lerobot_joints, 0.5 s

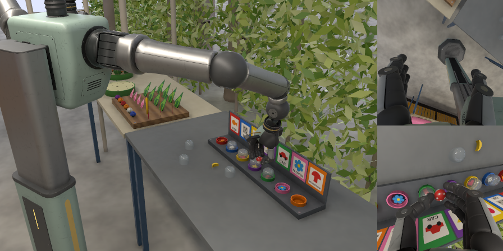R joints 72 86 -96 83 -58 17 29, 419 -569 108, 14 25 -96, 48 83 29, 22, tips 0 -21 145, 23 15 146, 0 19 147, -23 15 146. L joints 165 58 -120 143 -83 51 -101, 299 261 460, -1 -1 -100, 1 -100 1, 126, tips 0 76 145, 23 -74 147, 0 -74 147, -23 -74 147. Torso joints 846. Base. Camera -659 -998 780, 74 52 -43, 57 -82 -2
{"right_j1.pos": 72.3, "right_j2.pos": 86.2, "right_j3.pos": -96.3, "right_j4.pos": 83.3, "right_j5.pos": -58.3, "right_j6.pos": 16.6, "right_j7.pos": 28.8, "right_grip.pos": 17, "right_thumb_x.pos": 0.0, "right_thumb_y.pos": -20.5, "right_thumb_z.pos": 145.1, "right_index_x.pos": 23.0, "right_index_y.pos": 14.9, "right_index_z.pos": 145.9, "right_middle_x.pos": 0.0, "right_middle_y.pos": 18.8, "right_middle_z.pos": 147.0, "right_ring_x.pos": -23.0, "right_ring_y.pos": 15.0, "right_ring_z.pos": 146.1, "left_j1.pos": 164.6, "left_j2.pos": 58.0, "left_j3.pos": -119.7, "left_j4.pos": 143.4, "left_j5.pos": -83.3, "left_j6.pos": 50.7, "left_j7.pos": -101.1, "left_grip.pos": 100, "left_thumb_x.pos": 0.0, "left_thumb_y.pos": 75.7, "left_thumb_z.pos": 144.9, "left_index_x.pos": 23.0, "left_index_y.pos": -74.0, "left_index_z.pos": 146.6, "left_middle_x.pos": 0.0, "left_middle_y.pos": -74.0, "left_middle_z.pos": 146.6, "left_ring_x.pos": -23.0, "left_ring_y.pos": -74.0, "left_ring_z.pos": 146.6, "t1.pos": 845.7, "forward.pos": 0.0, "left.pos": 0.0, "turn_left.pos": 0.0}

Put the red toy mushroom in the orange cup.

{"right_j1.pos": 69.3, "right_j2.pos": 83.1, "right_j3.pos": -97.1, "right_j4.pos": 57.1, "right_j5.pos": -63.4, "right_j6.pos": 28.6, "right_j7.pos": 7.6, "right_grip.pos": 5, "right_thumb_x.pos": 0.0, "right_thumb_y.pos": -17.9, "right_thumb_z.pos": 143.9, "right_index_x.pos": 23.0, "right_index_y.pos": 14.8, "right_index_z.pos": 145.7, "right_middle_x.pos": 0.0, "right_middle_y.pos": 15.2, "right_middle_z.pos": 146.1, "right_ring_x.pos": -23.0, "right_ring_y.pos": 14.8, "right_ring_z.pos": 145.7, "left_j1.pos": 164.6, "left_j2.pos": 57.9, "left_j3.pos": -119.7, "left_j4.pos": 143.4, "left_j5.pos": -83.3, "left_j6.pos": 50.7, "left_j7.pos": -101.1, "left_grip.pos": 100, "left_thumb_x.pos": 0.0, "left_thumb_y.pos": 75.7, "left_thumb_z.pos": 144.9, "left_index_x.pos": 23.0, "left_index_y.pos": -74.0, "left_index_z.pos": 146.6, "left_middle_x.pos": 0.0, "left_middle_y.pos": -74.0, "left_middle_z.pos": 146.6, "left_ring_x.pos": -23.0, "left_ring_y.pos": -74.0, "left_ring_z.pos": 146.6, "t1.pos": 845.6, "forward.pos": -0.2, "left.pos": 0.2, "turn_left.pos": 0.0}
